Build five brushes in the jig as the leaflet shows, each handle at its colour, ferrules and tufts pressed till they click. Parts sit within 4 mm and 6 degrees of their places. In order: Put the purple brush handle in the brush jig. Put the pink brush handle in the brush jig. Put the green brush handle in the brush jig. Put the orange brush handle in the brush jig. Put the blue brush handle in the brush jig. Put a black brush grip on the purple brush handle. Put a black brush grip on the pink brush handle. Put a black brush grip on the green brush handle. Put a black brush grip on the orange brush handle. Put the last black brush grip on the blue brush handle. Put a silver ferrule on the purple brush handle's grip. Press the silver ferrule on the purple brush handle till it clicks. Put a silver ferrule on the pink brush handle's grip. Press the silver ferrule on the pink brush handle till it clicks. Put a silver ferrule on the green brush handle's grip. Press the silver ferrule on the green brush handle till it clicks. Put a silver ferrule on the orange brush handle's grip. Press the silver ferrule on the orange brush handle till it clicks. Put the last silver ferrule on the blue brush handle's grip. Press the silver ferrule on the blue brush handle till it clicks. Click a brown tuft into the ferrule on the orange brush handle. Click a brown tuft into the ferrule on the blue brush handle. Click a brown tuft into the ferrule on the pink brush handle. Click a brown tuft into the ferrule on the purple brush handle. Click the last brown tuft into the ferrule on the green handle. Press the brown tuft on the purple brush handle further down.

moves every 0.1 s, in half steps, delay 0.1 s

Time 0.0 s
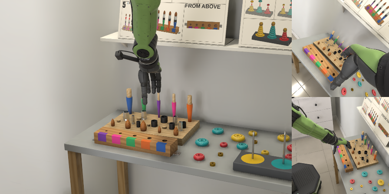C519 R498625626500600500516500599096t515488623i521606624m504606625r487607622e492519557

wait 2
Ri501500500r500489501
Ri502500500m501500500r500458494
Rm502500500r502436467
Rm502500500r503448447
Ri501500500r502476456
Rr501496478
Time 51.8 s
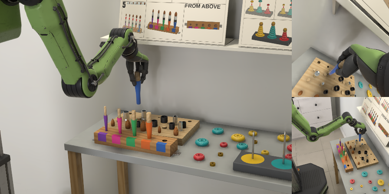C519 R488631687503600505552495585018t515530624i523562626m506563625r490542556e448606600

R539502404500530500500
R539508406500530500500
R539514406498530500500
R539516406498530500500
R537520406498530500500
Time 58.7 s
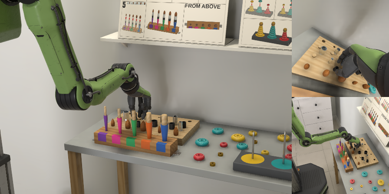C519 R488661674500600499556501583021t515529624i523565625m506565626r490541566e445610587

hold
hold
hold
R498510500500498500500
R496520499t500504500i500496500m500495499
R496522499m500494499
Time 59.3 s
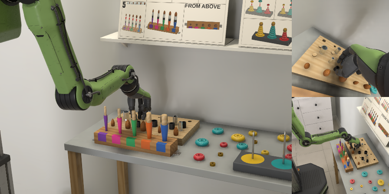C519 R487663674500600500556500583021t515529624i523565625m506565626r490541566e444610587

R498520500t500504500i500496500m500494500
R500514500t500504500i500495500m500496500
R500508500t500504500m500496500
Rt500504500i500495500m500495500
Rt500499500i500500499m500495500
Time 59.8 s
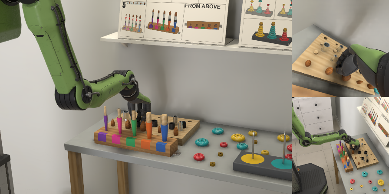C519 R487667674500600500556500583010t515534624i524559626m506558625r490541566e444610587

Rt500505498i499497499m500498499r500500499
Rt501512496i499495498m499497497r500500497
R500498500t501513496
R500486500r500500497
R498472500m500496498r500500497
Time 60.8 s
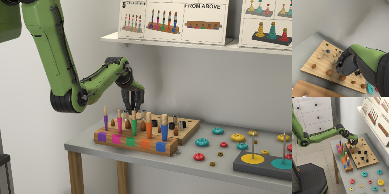C519 R480653672500600500551500586006t515536624i524558625m506556624r490541559e441611585

R427442462500484500500m500494498
R429452456500484500500r500501498
R437462457498486502500i498492497
R451474463498488502500r500501499
R465486473500492500500
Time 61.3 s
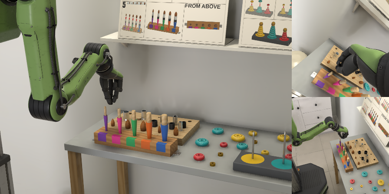C519 R463639661500600500539500592005t515536624i524558625m506556625r490543556e427613576

R480496485
R489500492500498502500
hold
hold
hold
hold
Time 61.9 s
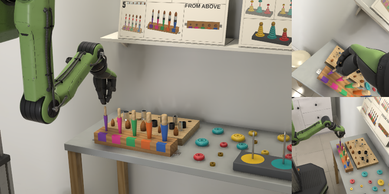C519 R459638658500600500536500593005t515536624i524558625m506556625r490543556e422613572

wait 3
R500502498500500500500
hold
R503502496502502498500
R503502496t503513495
R500504498502502498500
R500504498502500498500
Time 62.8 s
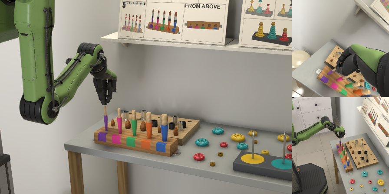C519 R459638658500600501537499593005t515536624i524558625m506556625r490543556e422613571

R500506498502500498500
R500506500
R500510500
R500510500
R500510500
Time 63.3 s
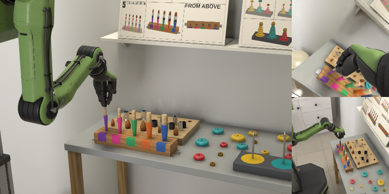C519 R459640657501600503537497593005t515536624i524558625m506555625r490543556e422613569

R500512500
R500512500
R500512500502502500500
R500512500
R500512498500500500500
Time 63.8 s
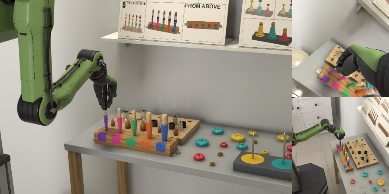C519 R459643657501600503538496592005t515536624i524558625m506555625r490543556e421613568

R500510500
R498510500
R498510500
R500512500
R500512500
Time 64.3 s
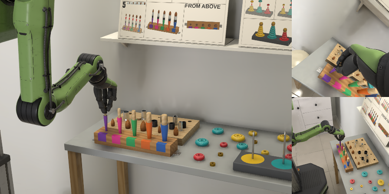C519 R459646657501600503538496592005t515536624i524558625m506555625r490543556e421612567

R500510500
R500506500
hold
hold
Rt501508497i499494498m500496498
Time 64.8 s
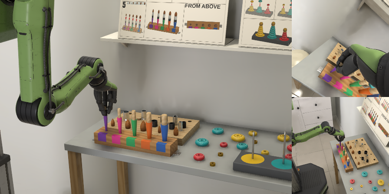C519 R459648657501600503538496592005t515536624i524558625m506555625r490543556e421612567

R500500500t500502500i500499500m500499500
Rt500499500i500501500m500501500
Rt500498500i500503500m500503500
R500498500t500497500i500504500m500504500
R500496500t500496500i500505500m500507500r500500501
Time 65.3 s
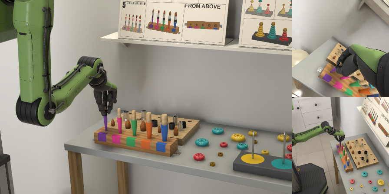C519 R459648657501600503538496592010t515534624i524560625m506557625r490543556e421612567

R500486502t500496500m500507500r500499505
R502472502
R513460506500504500500r500499505
R529454512500508500500t500497500i500502500m500502500r500499505
R555464524500516502500r500499505
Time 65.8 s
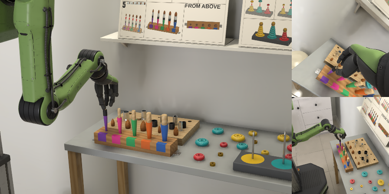C519 R460643658501600504539496592020t515530624i524564625m506565625r490542561e422613569

R580480533499526504500r500499504
R596496535501532506500
R601508530503536506500
R600518524503536505500
R601524518503536505500
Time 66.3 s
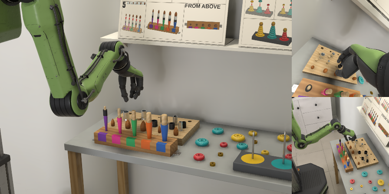C519 R484639667498600505563498577024t515527624i524566625m506566625r490540566e442611578

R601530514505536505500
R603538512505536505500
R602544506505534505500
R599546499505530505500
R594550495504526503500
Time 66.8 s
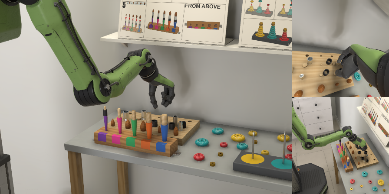C519 R511649670494599510585500552024t515527624i524566625m506566625r490540566e458606585

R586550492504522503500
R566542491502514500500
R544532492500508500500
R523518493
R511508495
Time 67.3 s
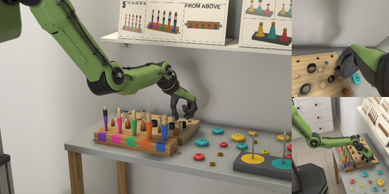C519 R529661669494599512592501538024t515527624i524566625m506566625r490541566e467600592

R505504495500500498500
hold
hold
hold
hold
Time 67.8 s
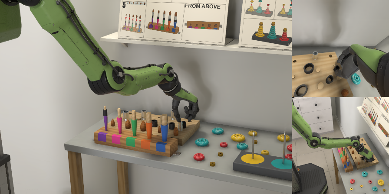C519 R530661668495599513592500538024t515527624i524566625m506566625r490541566e468599593

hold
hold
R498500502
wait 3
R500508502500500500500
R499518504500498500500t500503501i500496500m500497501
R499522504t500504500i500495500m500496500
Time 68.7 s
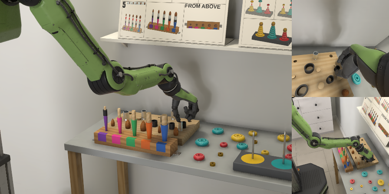C519 R529662669494599513592500539024t515527624i524566625m506566625r490541566e468599593

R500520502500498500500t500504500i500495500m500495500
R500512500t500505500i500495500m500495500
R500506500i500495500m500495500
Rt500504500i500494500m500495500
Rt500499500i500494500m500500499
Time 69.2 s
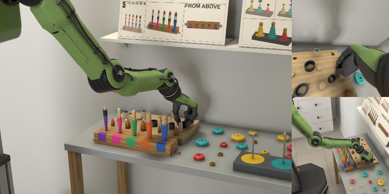C519 R529666669494599513592500540013t515532625i524559626m506560626r490541566e468599595

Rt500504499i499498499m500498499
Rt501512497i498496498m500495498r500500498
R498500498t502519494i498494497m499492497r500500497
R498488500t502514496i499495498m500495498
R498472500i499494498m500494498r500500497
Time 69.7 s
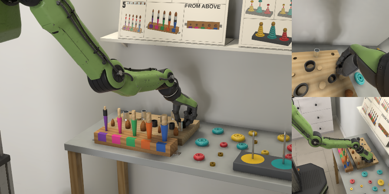C519 R529666669494599513592500540010t515533624i524557626m506559625r490541564e468599595

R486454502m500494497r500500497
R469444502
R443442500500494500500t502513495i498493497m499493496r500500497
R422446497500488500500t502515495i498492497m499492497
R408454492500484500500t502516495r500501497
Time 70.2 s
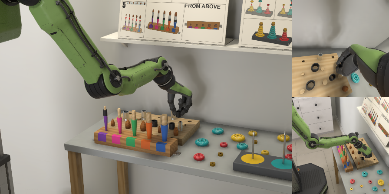C519 R522654669494599513591500542009t515534624i524557626m506559625r490541560e465602589

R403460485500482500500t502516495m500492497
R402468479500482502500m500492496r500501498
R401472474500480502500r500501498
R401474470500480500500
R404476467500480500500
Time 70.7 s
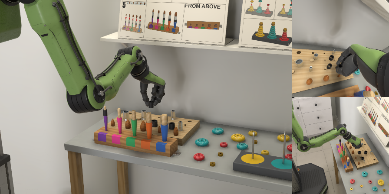C519 R497643664493599512583500556009t515534624i524557625m506558625r490542557e453609576

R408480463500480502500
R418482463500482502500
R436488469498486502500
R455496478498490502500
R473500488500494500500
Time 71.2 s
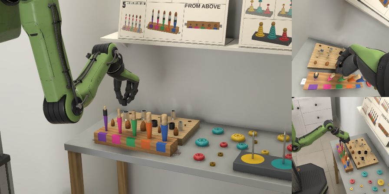C519 R477637654491599511573500568009t515534624i524557625m506558625r490542556e439612565

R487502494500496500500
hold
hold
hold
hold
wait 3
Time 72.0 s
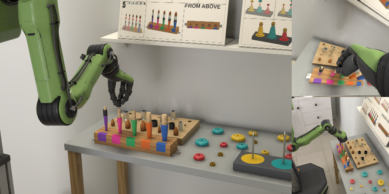C519 R472637652490599510570500571009t515534624i524557625m506558625r490542556e436612563

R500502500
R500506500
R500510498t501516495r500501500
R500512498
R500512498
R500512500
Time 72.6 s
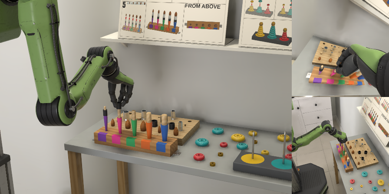C519 R472640652490599510570500571009t515534624i524557625m506558625r490543556e436612562

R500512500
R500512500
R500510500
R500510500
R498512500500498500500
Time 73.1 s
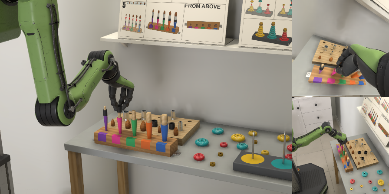C519 R472643652490599510570500571009t515534624i524557625m506558625r490543556e435612562

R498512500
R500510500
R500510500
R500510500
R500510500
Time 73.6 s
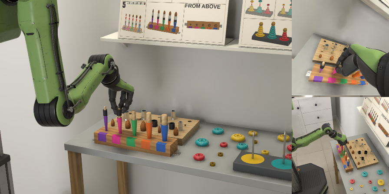C519 R472646651490599509569500572009t515534624i524557625m506558625r490543556e434612561

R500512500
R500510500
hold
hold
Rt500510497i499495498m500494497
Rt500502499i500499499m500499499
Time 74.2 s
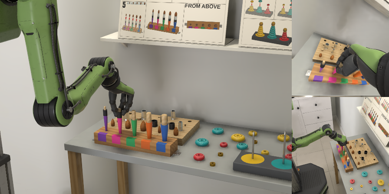C519 R472648651490599510569500572009t515534624i524557625m506559625r490543556e434612561

R500500500t500499500i500501500m500501500
Rt500498500i500503500m500503500
Rt500497500i500504500m500504500
R500496500t500495500i500507500m500505500r500499501
R500484500i500506500m500505500r500498505
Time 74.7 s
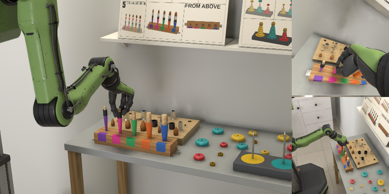C519 R472648651490599510569500572013t514532624i524559625m506561625r490543556e434612561

R502472502r500499505
R511462508500504500500r500499505
R528458514500508500500t501497500i500503500m500503500r500499505
R557472526496512497500r500499505
R582490535495514495500r500499504
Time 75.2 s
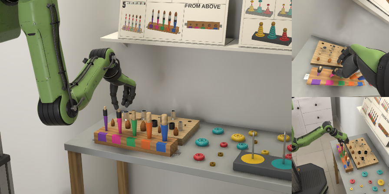C519 R475640653490599510572500570025t514527624i524566625m506567625r490541562e438612564

R596514537495514495500
R596534535493510493500
R595546531493504493500
R591554527493502493500
R584560522493502493500
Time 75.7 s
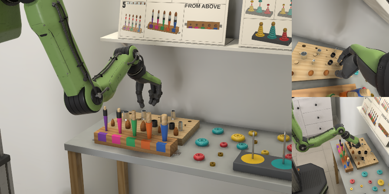C519 R499645663496600504578500562029t515525624i524569625m506569625r490540566e454608577

R578562517495502495500
R559552510
R538538505501500496500
R520522501500500498500
R510510499
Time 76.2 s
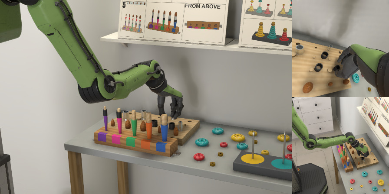C519 R517660667500600500579500561029t515525624i524569625m506569625r490540566e462604587

hold
hold
R500502498
hold
hold
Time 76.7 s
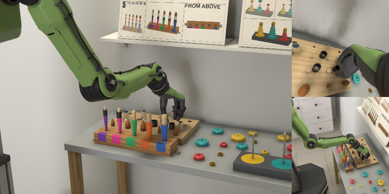C519 R518661667500600500579500561029t515525624i524569625m506569625r490540566e462604588

hold
R500510500
R500520500500498500500t500505500i500496500m500497500
R500524502m500496500
R500522502500498500500t500505500i500495500
R500514502t500504500i500495500m500496500
